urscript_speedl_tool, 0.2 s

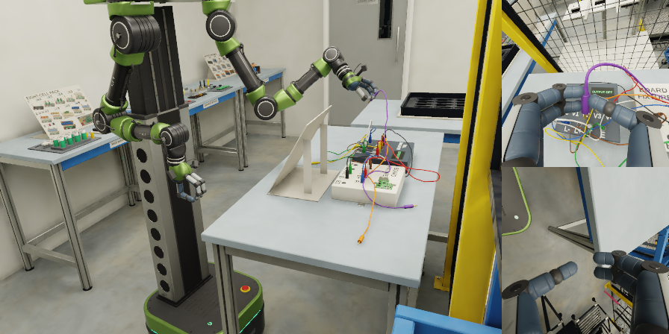R -228 588 1232, 45 84 -31, 69 -55 -47, 20, tips 0 -19 129, 12 18 130, -12 18 131. L 479 351 1594, 79 60 -12, -36 31 -88, 5, tips 0 12 129, 12 -10 130, -12 -11 131. Base. Camera 1505, -3 36 93, 100 7 0

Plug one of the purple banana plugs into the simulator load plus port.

speedl(in_tool([-0.012, 0.003, 0.007, 0.00, 0.00, 0.00]), a=5) # right
rq_move(214) # right
set_thumb([0.000, 0.000, 0.000]) # right
set_index([0.000, 0.000, 0.000]) # right
set_middle([0.000, 0.000, 0.000]) # right
speedl(in_tool([0.007, 0.013, 0.001, 0.01, 0.00, 0.01]), a=5) # left
rq_move(255) # left
set_thumb([0.000, 0.000, 0.000]) # left
set_index([0.000, 0.000, 0.000]) # left
set_middle([0.000, 0.000, 0.000]) # left
set_base([0.003, -0.006, -0.01])
